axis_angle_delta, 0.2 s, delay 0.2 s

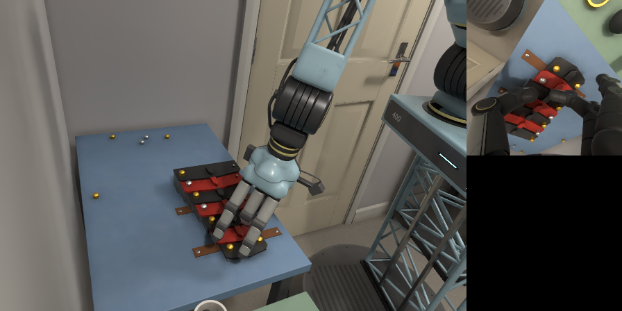R 571 137 61, 14 -9 -99, 59 81 1, 19, tips 0 -23 158, 30 103 172, 0 19 161, -30 104 171. Camera 743 665 555, -17 -83 -54, -99 13 11

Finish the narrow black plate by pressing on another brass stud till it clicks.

position: 6.9 -2.4 0.6; rotation: 0.00 0.04 1.00 13.6; gripper: 2.5; thumb: 0.0 -0.3 0.0; index: 0.0 2.0 -1.4; middle: 0.0 0.5 0.0; ring: 0.0 1.9 -1.3
